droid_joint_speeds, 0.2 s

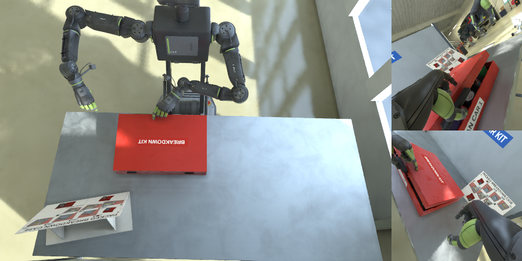R joints 59 104 -64 108 119 -47 -35, 384 -451 1015, 8 5 -100, 86 51 10, 27, tips 15 18 125, 15 76 126, 6 44 74, -10 40 66, -21 39 60. L joints 69 18 -101 122 -3 -66 83, 385 -123 927, 36 -33 -87, -65 58 -49, 42, tips 15 -8 124, 15 -86 125, 7 -44 74, -9 -40 65, -21 -39 59. Torso joints 431. Base. Camera 1051 66 2278, -40 1 -92, -2 100 2

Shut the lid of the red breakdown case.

[0.00, 0.00, 0.00, 0.00, 0.00, 0.00, 0.00, 0.72, 0.000, 0.000, 0.000, 0.000, 0.000, 0.000, 0.000, 0.000, 0.000, 0.000, 0.000, 0.000, 0.000, 0.000, 0.000, -0.26, 0.03, -0.11, -0.07, -0.42, 0.05, 0.07, 0.72, -0.006, -0.002, 0.001, 0.000, 0.000, 0.000, 0.000, 0.000, 0.000, 0.000, 0.000, 0.000, 0.000, 0.000, 0.000, 0.000, 0.000, 0.000, 0.00]
